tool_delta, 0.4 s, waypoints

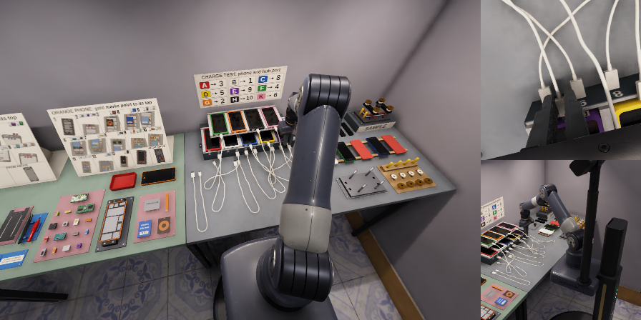R 225 665 627, 0 100 -1, -98 -1 -19, 11. Base. Head -11 52. Camera 735, 0 79 61, 100 0 0

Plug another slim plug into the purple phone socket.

R488500500500499500495 B500500500 E500500
